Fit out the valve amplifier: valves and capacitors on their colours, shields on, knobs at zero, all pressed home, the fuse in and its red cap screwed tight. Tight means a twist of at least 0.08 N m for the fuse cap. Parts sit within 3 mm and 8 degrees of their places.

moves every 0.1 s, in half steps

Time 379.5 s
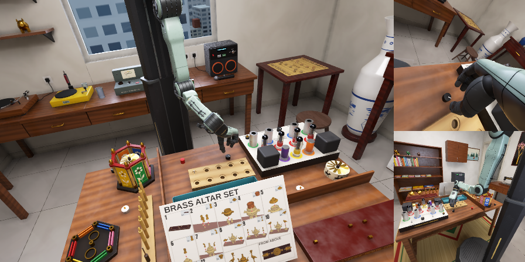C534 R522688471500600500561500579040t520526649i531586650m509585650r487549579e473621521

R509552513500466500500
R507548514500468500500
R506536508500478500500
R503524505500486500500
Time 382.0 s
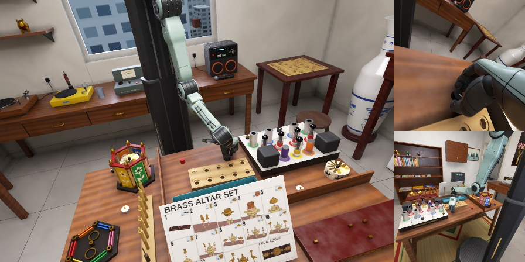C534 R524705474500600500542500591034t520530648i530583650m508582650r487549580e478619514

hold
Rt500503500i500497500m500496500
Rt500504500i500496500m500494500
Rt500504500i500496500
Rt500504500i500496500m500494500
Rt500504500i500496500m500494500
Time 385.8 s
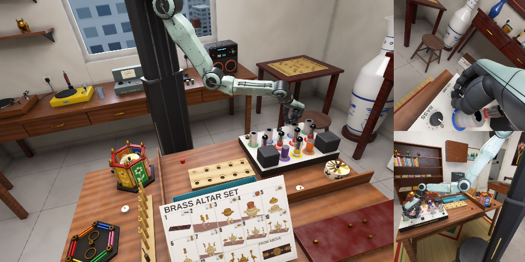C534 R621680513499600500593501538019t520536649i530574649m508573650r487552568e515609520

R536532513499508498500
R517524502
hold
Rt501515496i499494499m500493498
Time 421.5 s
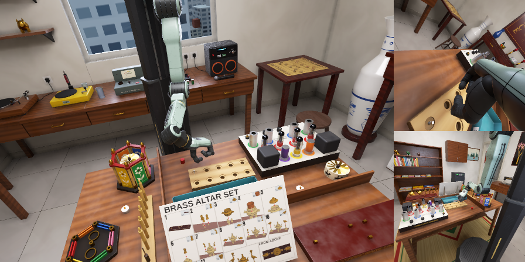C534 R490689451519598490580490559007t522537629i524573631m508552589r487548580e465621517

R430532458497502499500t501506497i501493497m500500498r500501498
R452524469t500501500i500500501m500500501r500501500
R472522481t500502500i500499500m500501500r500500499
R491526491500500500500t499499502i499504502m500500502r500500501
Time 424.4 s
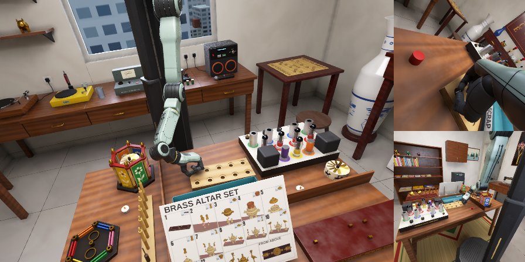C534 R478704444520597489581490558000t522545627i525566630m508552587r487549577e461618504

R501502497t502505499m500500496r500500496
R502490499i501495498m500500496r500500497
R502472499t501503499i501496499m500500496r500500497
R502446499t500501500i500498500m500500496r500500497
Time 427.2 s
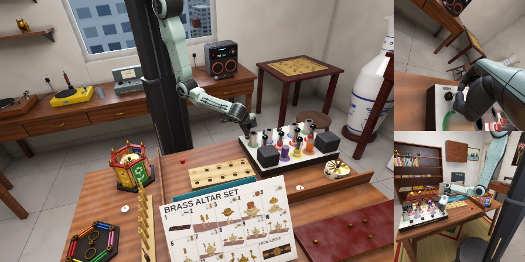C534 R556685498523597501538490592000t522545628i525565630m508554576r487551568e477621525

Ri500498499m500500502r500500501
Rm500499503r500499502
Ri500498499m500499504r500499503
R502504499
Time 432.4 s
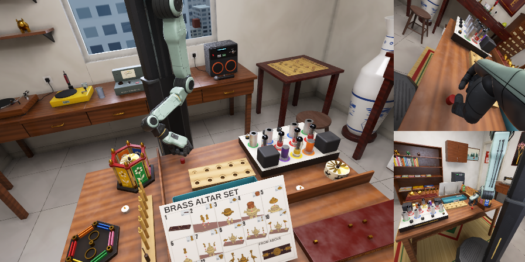C534 R460696473501600500600499491005t522539628i524573630m508552589r487548580e471622542

R495504496
hold
hold
hold
Rt501496505i499505507m499500505
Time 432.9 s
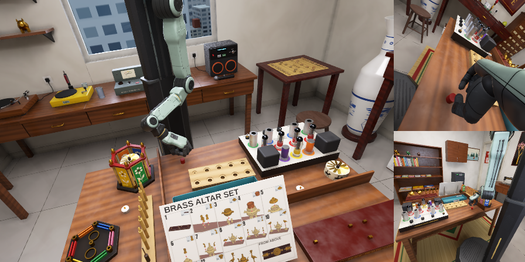C534 R460696473500600500600500491005t522539629i524574631m508552589r487548580e471622541

Rt500483516i498520517m499505525
Rt500465520i501538519m497531550
Rt499458514i504543511m499560553
Rt500466505i508531502m501565534
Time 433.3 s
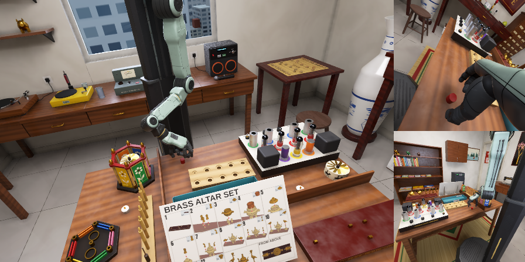C534 R460696473500600500600500491085t522501649i525617651m505592646r487548580e471622541

Rt498481499i507514498m503541510
Rt498491498i504504499m502521500
hold
hold
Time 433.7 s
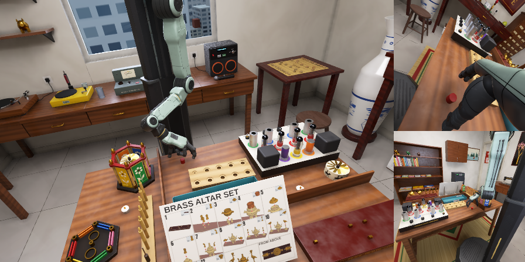C534 R460696473500600500600500491115t520487647i530625649m508625649r487548580e471622541

Rt499507501i500496500m500492500
R501506497t500512502i500492501m500487501
Rt500514501i500489500m500487500
R502506499t500512500i500490500m500489500
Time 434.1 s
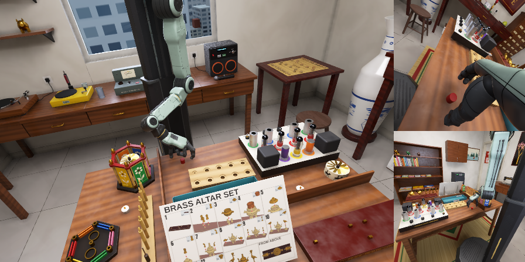C534 R460696472500600500600500491095t520500649i530615650m508612650r487548580e471622541

R502506499t500510500i500490500m500490500
R502506499t500509500i500490500m500489500
R501506497t500510500i500489500m500489500
R501506497t500511500i500489500m500489500
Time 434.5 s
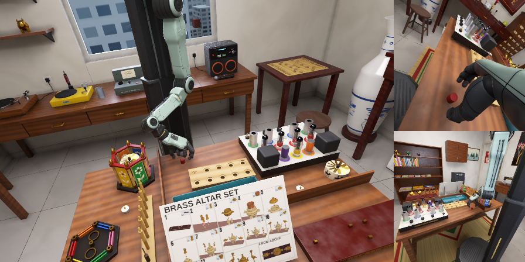C534 R460697472500600500600500491070t520512649i530602650m508599650r487548580e471622541

R501506497t500510500i500489500m500489500
R502506499t500509500i500489500m500489500
R502506499t500509500i500489500m500495500
Rt500509500i500495500m500495500
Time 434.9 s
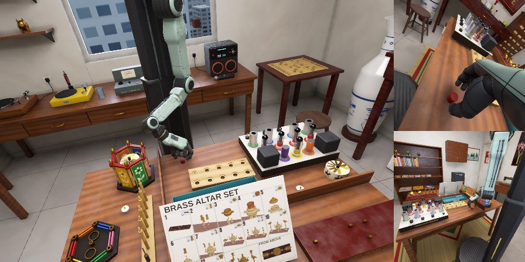C534 R460698473500600500600500491046t520523649i530588650m508588650r487548580e471622541

R501496497t500503500i500495500m501496500
R501488497t500503500
R502492499t500503499i500497499m500499499
Rt500511498i500494499m500496499r500501497
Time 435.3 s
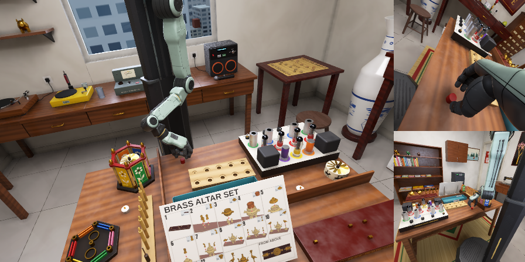C534 R460696473500600500600500491037t520528649i530584650m508584649r487548580e471622542

Rt500501500i500499500m499500500r500501500
Rt500505499i500497500m500497500r500500499
R501504497500502500500t500497501i500501501m500500501r500500502
R501506497500512500500t500501500
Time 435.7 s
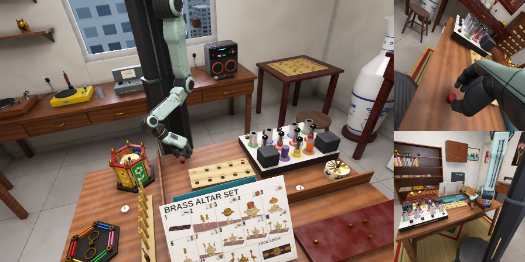C534 R460696472500600500599500490032t520532648i530582650m508582649r487549579e471622542

R502510499500522500500t500507499i500496499m500497499r500500499
R502512499500528500500t500501500i500498500m500499500r500500501
R502514499501526502500t500498500i500499500
R501524497501514502500r500500501
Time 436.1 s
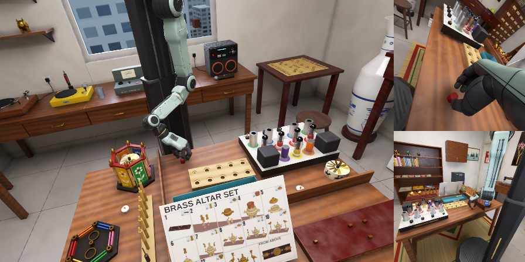C534 R460698472500600501596500471029t520533648i530580650m508581650r487549580e474621545

R502534499500504500500
R502532499
R501524497
hold
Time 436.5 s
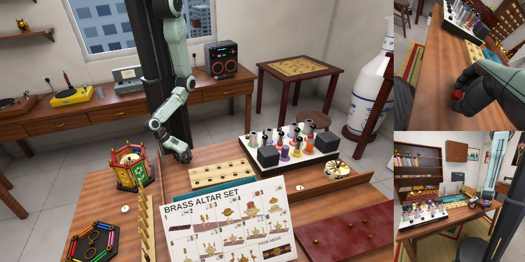C534 R460704472500600500596500471031t519531648i530581650m508581650r487549580e473622544

hold
hold
R502504499
Rt500501500i500498500m500499500
Rt500504500i500495500m500495500
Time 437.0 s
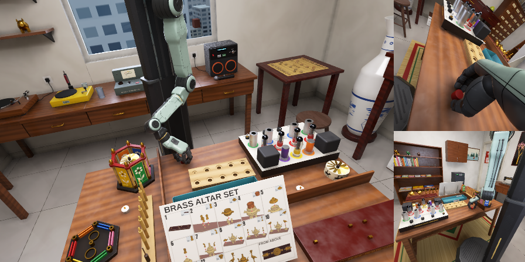C534 R460704472500600500596500471031t519531648i530580650m508581650r487549580e473622544

hold
Ri500495500m500495500
Rt500503501i500495500m500495500
Ri500495500m500495500
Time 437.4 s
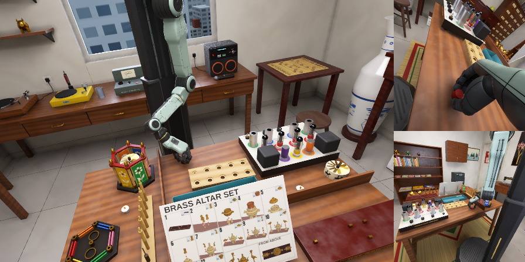C534 R460704473500600500596500471021t520535648i530574650m508575650r487549580e473622544

Rt500503500i500494500m500495500
Rt500499500i500500499m500498500
Rt500507498i500497499m500498499r500500499
Rt501514497i499495498m500497498r500500496
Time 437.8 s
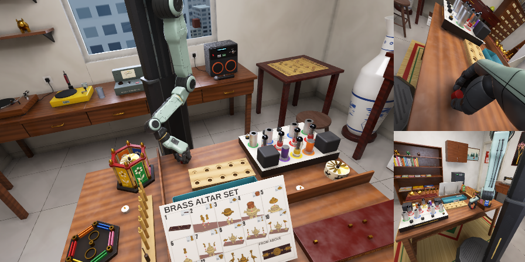C534 R460704473500600500596500471019t519534649i531572650m508572650r487549580e473622544

R501500497t502519495i499492498m500494497
R499488498500502500500t502516495r500500496
R497474499500504500500t501516496i499491497m499492497r500500497
R488458502500510500500t501515496i498490497r500500497
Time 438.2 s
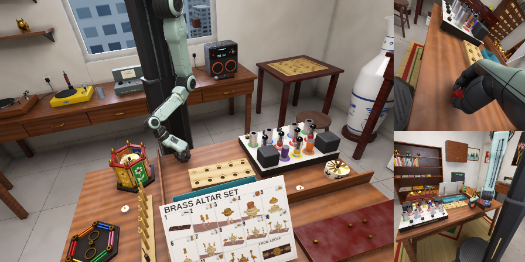C534 R459701472500600500595500469016t520538648i531572650m508572650r487549575e474621545

R476448506500518500500r500500497
R464450508500528500500r500501497
R453454509501534502500
R451458510501536502500r500501497
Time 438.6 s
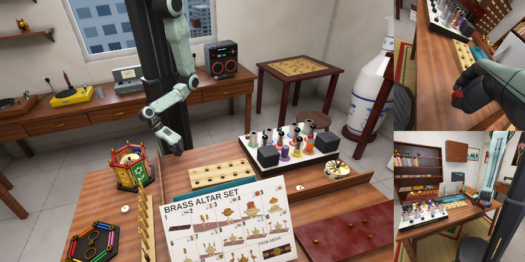C534 R451689475500600500587500451016t520537649i531572650m508572650r487550571e479621548

R450458508500538500500
R448458509502538499500r500501497
R449460511503536501500
R451460510501536502500
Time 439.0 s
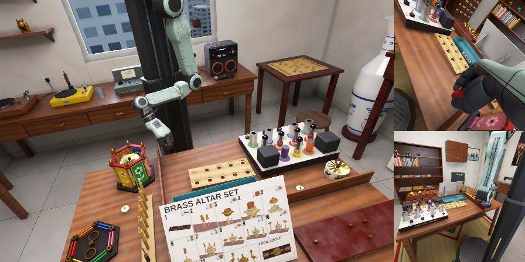C534 R440679477501600500570499428016t520537649i531572650m508571650r487551568e483620547

R450458508501538502500r499501499
R450458508501538502500
R448458509501536502500
R449460511503536501500
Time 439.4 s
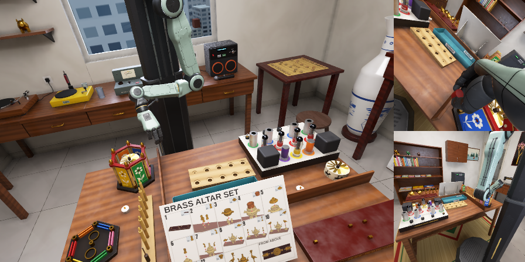C534 R428669480500600499546499411016t520537649i531572650m508571650r486552567e485620544

R451464510503536501500
R450472508501538502500
R450478508501538502500
R450480508500536500500
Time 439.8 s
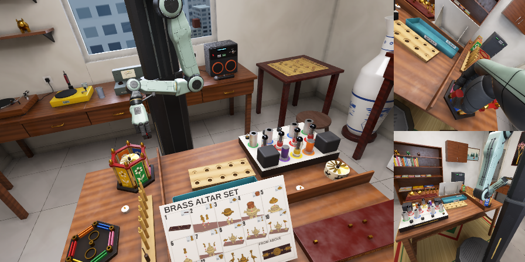C534 R416662482500600500518500402016t520537649i531572650m508571650r486552567e485620542

R450484508500536500500
R451488510501536502500
R451488510501536502500
R450488508501538502500
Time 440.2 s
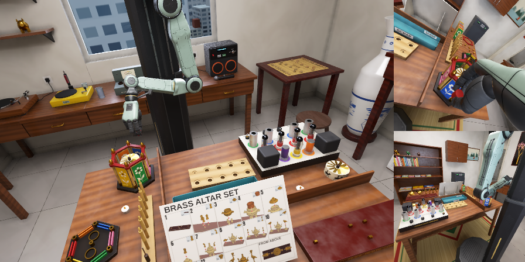C534 R405658485501600499490499400016t520537649i531572650m508571650r486552567e484621539

R450488508501538502500
R451490510501536502500
R451490510501536502500
R451490510501538502500
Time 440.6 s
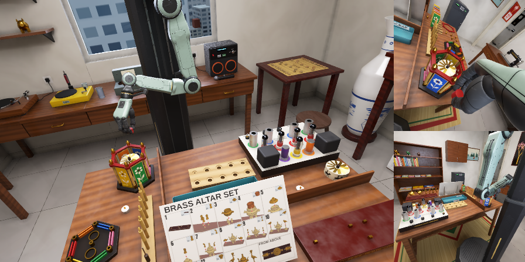C534 R393655488500600500462500408016t520537649i531572650m508571650r486552567e481621538

R450490508501536502500
R450488508500536500500
R451488510500538500500
R450490508501538502500
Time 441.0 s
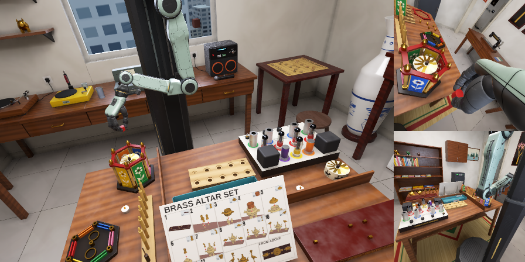C534 R382652490501600499437500423016t520537649i531572650m508571650r486552567e477622537

R450490508501536502500
R451488510501536502500
R451488510503536501500
R450490508503536501500
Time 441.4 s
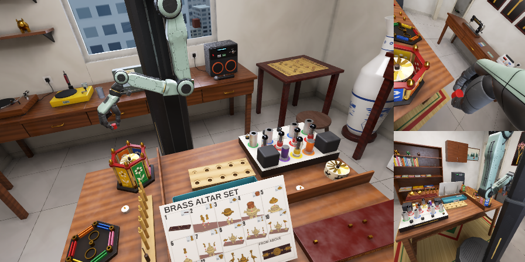C534 R370649493501600500417500444016t520537649i531572650m508571650r486552567e470622535

R450490508501538502500
R451488510501538502500
R451488510500536500500
R453488509500534500500
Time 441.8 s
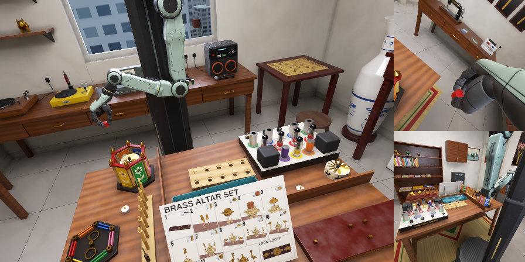C534 R358646496501600500405500470016t520537649i531572650m508571650r486552567e462622533

R456490507501532502500
R468494503501524502500
R480498501501516502500
hold
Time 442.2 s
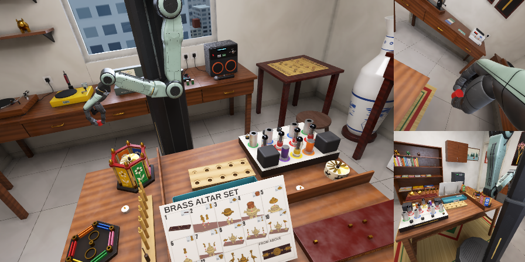C534 R351644497500600499401500489016t520537649i531572650m508571650r486552567e456621530

R500500500
hold
hold
hold
B500500503
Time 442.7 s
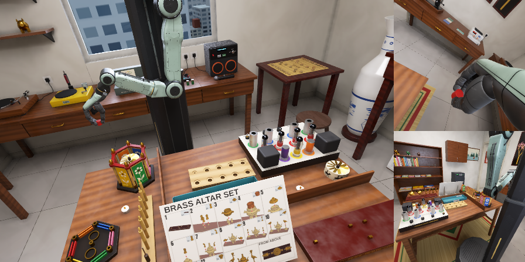C534 R350644497500600500401500489016t520537649i531572650m508571650r486552567e456621530

B499500508
B498500514
B497500519
B497500525
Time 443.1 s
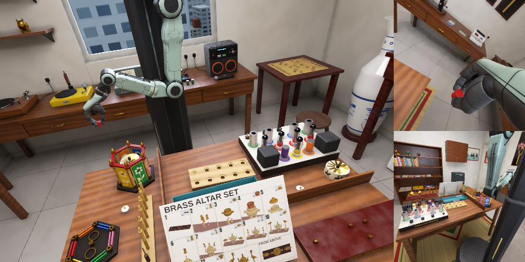C534 R352644494500600500401500485016t520537649i531572650m508571650r486552567e456621531

R503502496 B496500530
B496500535
B495500539
B494500544
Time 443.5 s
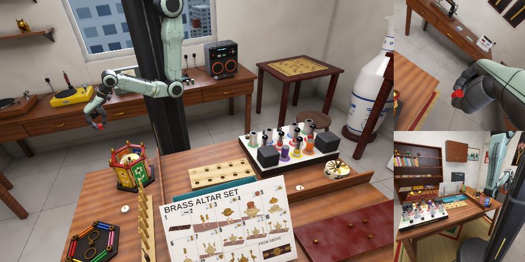C534 R357644484500600500403500475016t520537649i531572650m508571650r486552567e457621533

B493500548
B493500552
B493499555
B493499558
